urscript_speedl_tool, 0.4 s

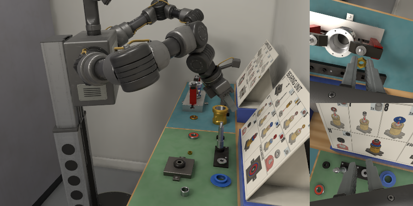R 246 364 847, 53 84 10, 19 0 -98, 19. L 232 408 1527, 0 100 0, 25 0 97, 16. Base. Camera 608, -1 37 93, 100 4 0

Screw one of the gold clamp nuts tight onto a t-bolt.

speedl(in_tool([0.000, 0.000, 0.000, 0.00, 0.00, 0.00]), a=5) # right
rq_move(212) # right
speedl(in_tool([0.011, -0.005, 0.044, 0.00, 0.00, 0.00]), a=5) # left
rq_move(254) # left
set_base([0.000, 0.000, 0.000])
